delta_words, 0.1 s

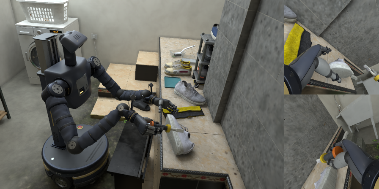R 133 700 819, 97 25 4, 6 -4 -100, 18, tips 15 29 125, 23 63 126, 7 61 125, -10 41 61, -21 40 56. L 216 791 1093, 22 11 -97, -97 -3 -22, 96, tips 15 13 123, 21 -106 124, 4 -106 125, -13 -106 121, -28 -103 103. Base. Camera 1564, 3 53 85, 100 -6 0

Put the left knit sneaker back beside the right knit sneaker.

R right 0 close 15t502506499i499496499m500499500r500500499l500500500 L right 1 down 4 near 7 tipaway 0 close 6t500491501i500505501m500505500r500505500l500504502 B500500500
